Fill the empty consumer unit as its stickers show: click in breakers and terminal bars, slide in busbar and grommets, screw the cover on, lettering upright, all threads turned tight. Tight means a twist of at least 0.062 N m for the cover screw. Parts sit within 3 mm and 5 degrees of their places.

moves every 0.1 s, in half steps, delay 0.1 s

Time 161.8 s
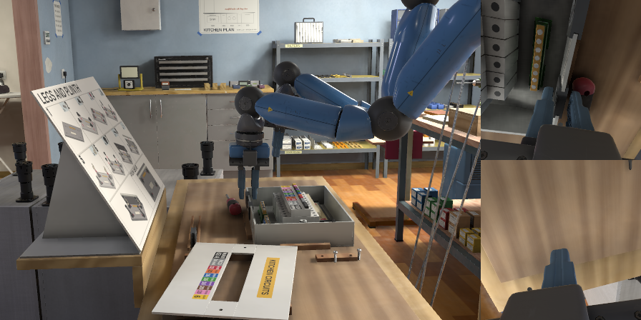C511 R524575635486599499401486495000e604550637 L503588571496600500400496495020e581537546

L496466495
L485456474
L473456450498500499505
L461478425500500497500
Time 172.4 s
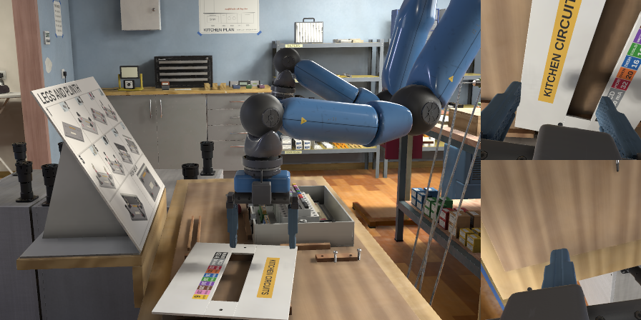C511 R524566635486599499401486495000e605541637 L509585478500600501400500509094e582528509

L507508428
L503504452497504500500
L501500478
L501498496
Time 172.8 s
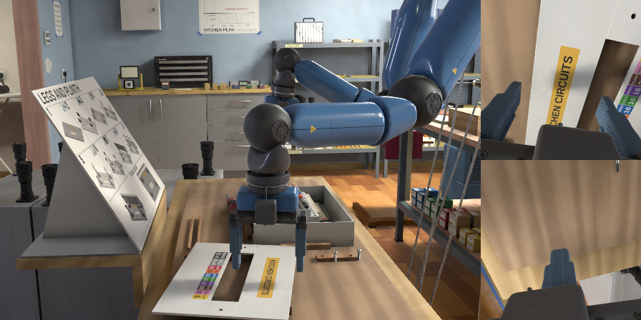C511 R524566634486599499401486495000e605541637 L510587461500600501401500514094e579523501

hold
hold
L499514502
L499530502
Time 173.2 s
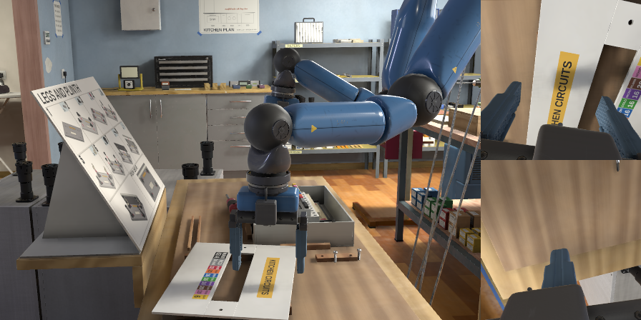C511 R524566635486599499401486495000e605541637 L510587460500600500401500515094e579523501

L499534502
L499530502
L500516500
L500504500
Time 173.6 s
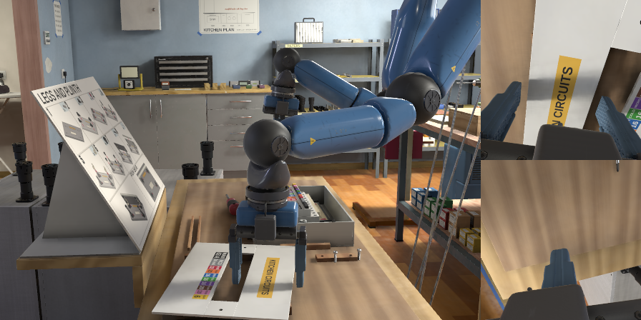C511 R524566635486599499401486495000e605541637 L510594461500600500401500515094e578522500

hold
L500500500500500500460
L500500500500500500460
L500500500500500500460
L502500501500500500460
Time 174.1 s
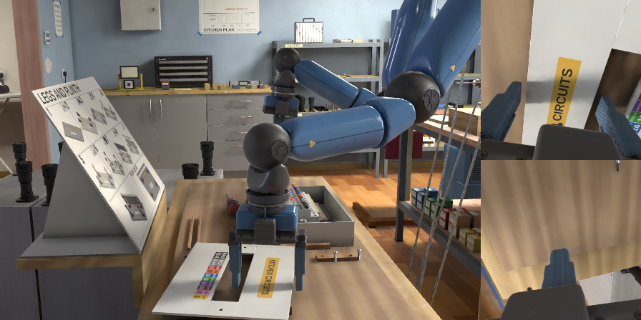C511 R524566635486599499401486495000e605541637 L510595461500600500401500515087e578522500

L502500501500500500490
L500500500500500500490
L500500500500500500490
hold
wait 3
